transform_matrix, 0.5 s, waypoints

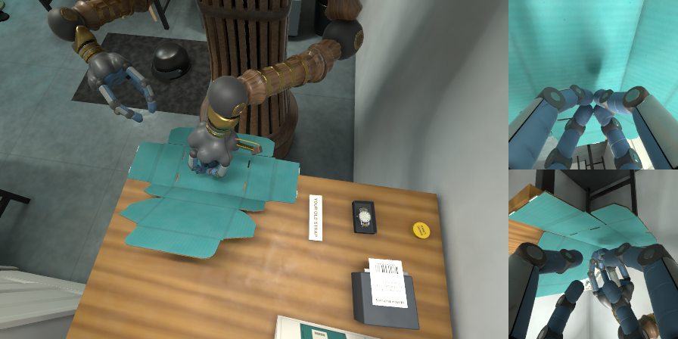R 498 -189 920, 47 67 -58, -33 74 58, 46, tips 0 -33 178, 33 0 178, 0 33 179, -33 0 179. L 619 23 853, 20 -31 -93, 71 70 -8, 8, tips 0 14 179, 14 0 179, 0 -14 179, -14 0 179. Base. Camera 881 234 1531, -38 -10 -92, -17 98 -4
right matrix: -0.815 -0.334 0.474 0.498 0.084 0.741 0.667 -0.189 -0.573 0.583 -0.575 0.920; gripper: 0.046; thumb: 0.000 -0.033 0.178; index: 0.033 0.000 0.178; middle: 0.000 0.033 0.179; ring: -0.033 0.000 0.179
left matrix: -0.678 0.707 0.198 0.619 0.643 0.702 -0.305 0.023 -0.355 -0.080 -0.931 0.853; gripper: 0.008; thumb: 0.000 0.014 0.179; index: 0.014 0.000 0.179; middle: 0.000 -0.014 0.179; ring: -0.014 0.000 0.179
base: 0.000 0.000 0.000

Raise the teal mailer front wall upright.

right matrix: -0.829 -0.419 0.369 0.602 0.008 0.652 0.758 -0.213 -0.559 0.632 -0.538 0.927; thumb: 0.000 -0.032 0.179; index: 0.033 0.000 0.179; middle: 0.000 0.033 0.178; ring: -0.033 0.000 0.178
left matrix: -0.557 0.674 0.486 0.606 0.665 0.712 -0.225 0.015 -0.498 0.198 -0.845 0.853; ring: -0.013 0.001 0.179
